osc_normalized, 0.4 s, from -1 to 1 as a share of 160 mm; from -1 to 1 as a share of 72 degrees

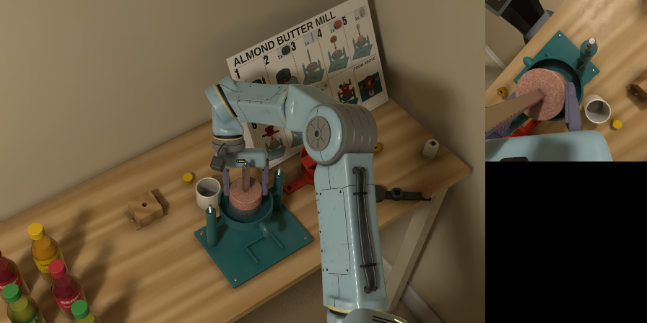R 544 -70 945, -48 30 -82, 54 84 -1, 69. Base. Camera -136 358 2062, 51 -35 -79, -55 -83 1

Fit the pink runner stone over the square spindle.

[0.009, 0.003, 0.004, 0.001, -0.001, 0.000, -1.00, 0.000, 0.000, 0.000]
